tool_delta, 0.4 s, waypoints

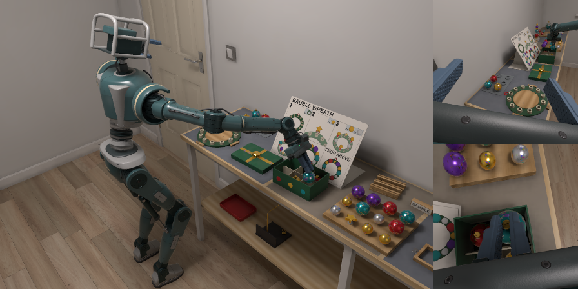R 328 960 1316, 44 78 -45, -72 0 -70, 12. L -383 662 2083, 92 7 -39, -39 32 -86, 110. Base. Camera 1915, -3 53 85, 100 6 0

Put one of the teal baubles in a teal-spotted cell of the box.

R471499536500500500497 B500500500
